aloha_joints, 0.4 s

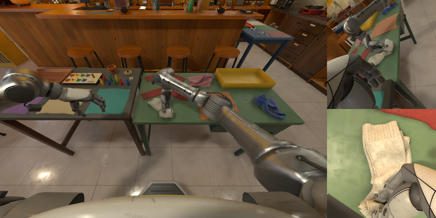R joints 63 14 -52 65 73 -106 56, 597 -5 843, -84 0 -54, 54 0 -84, 2, tips 16 37 136, 24 55 136, 6 56 136, -11 52 131. L joints 8 87 -4 135 99 -58 -15, 461 343 1000, 0 0 -100, -50 87 0, 69, tips 12 -8 134, 25 -94 135, 7 -93 135, -11 -94 131. Torso joints 722. Base. Head 0 50. Camera 132 3 1416, 64 0 -77, 0 -100 0
[0.136, 1.517, -0.077, 2.353, 1.723, -1.015, -0.266, 0.67, 0.012, -0.008, 0.134, 0.025, -0.094, 0.135, 0.007, -0.093, 0.135, -0.011, -0.094, 0.131, 1.091, 0.236, -0.906, 1.127, 1.275, -1.856, 0.978, 0.02, 0.016, 0.037, 0.136, 0.024, 0.055, 0.136, 0.006, 0.056, 0.136, -0.011, 0.052, 0.131, 0.722, 0.000, 0.000, 0.000, -0.002, 0.871]

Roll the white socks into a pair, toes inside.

[0.137, 1.518, -0.075, 2.352, 1.726, -1.016, -0.266, 0.67, 0.011, -0.008, 0.134, 0.025, -0.094, 0.135, 0.007, -0.093, 0.135, -0.011, -0.095, 0.131, 1.110, 0.245, -0.929, 1.119, 1.306, -1.845, 0.979, 0.00, 0.019, 0.062, 0.128, 0.023, 0.043, 0.132, 0.007, 0.049, 0.133, -0.011, 0.052, 0.131, 0.721, 0.000, 0.000, 0.000, -0.001, 0.871]
